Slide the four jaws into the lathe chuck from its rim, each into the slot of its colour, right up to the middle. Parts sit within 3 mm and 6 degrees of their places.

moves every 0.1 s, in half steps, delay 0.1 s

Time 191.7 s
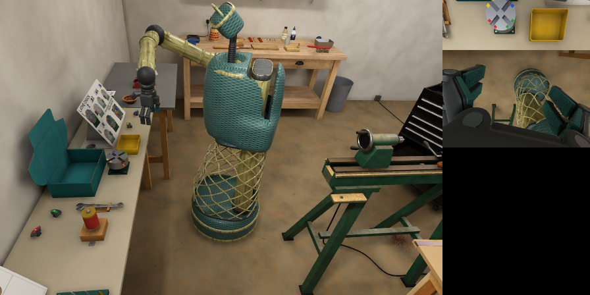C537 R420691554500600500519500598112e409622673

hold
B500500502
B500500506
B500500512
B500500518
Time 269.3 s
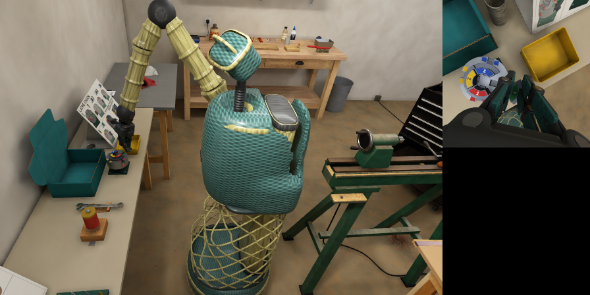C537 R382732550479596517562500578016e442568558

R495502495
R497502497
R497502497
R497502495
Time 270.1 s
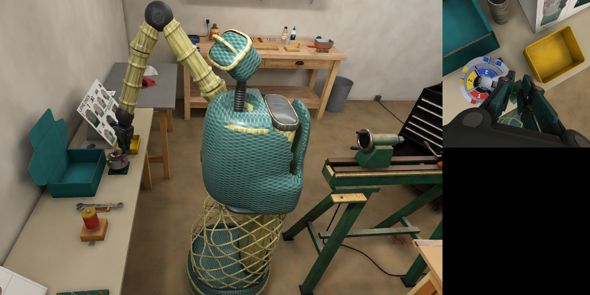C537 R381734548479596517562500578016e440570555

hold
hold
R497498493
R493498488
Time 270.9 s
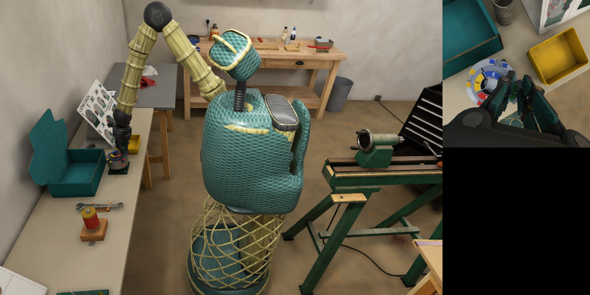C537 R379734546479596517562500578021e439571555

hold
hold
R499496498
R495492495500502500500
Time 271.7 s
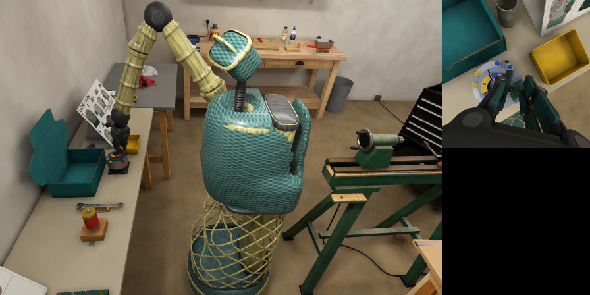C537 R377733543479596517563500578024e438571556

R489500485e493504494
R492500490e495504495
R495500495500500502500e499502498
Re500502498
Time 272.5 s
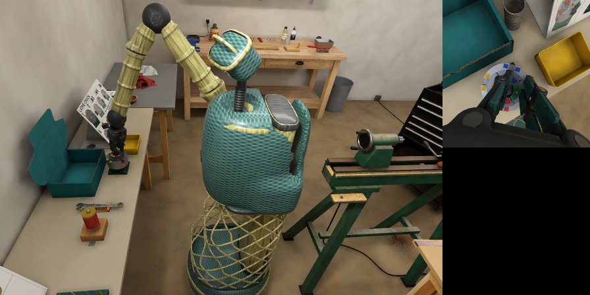C537 R374733540479596517563500578024e437572555

R510464500
R516458500500500500540e533478533
R523446499500500500540e544472541
R526438502500500500540e554468543
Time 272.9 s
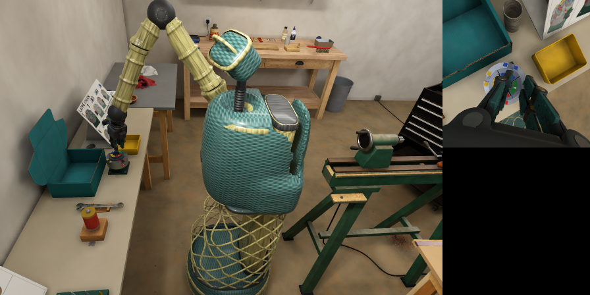C537 R376727540479596517563500578024e443568560

R522450501500500500540e544476533
R513470499500500498540e526488520
R504488499500502498534e512496511
Re505498505
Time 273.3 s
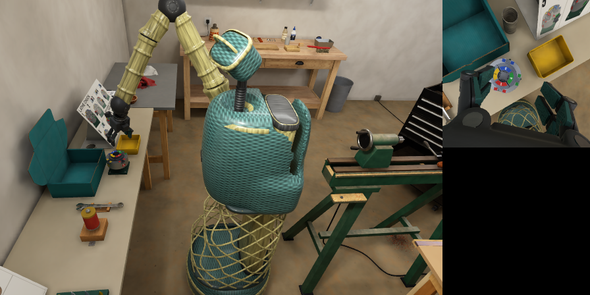C537 R381716540478596517563500578101e452563567

R502498500
hold
hold
hold
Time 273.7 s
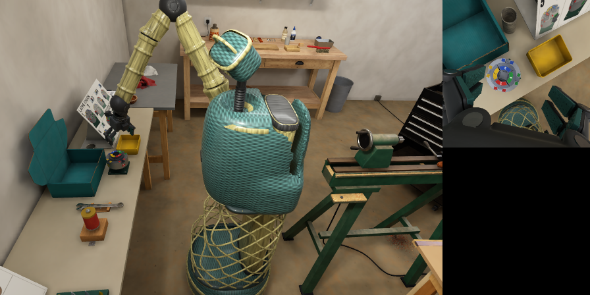C537 R381715540479596517564500577112e452562567

hold
hold
hold
hold
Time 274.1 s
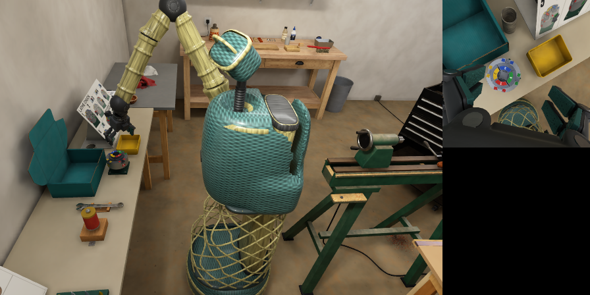C537 R381715540479596517564500577112e452562567

hold
hold
hold
hold
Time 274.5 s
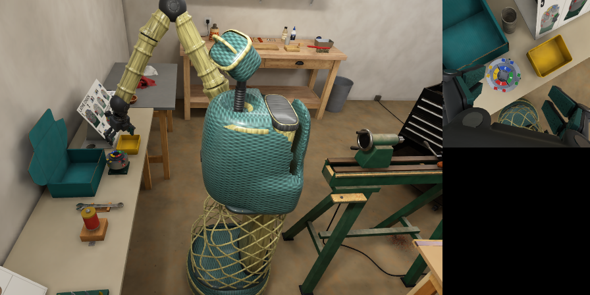C537 R381715540479596517564500577112e452562567

done
